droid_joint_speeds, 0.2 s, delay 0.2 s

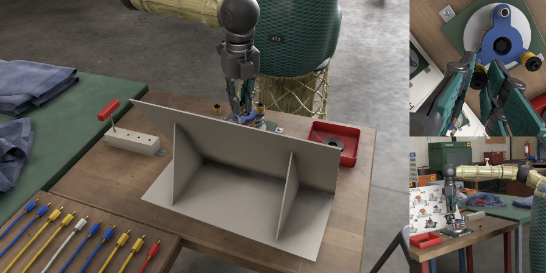R joints 108 21 87 85 106 94 -154, 786 44 140, 0 0 -100, -61 79 0, 18. Torso joints 427. Camera 1534 290 658, -71 -34 -62, -38 92 -7

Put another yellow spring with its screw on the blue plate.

[0.00, 0.00, 0.00, 0.00, 0.00, 0.00, -0.01, 1.00, 0.000]
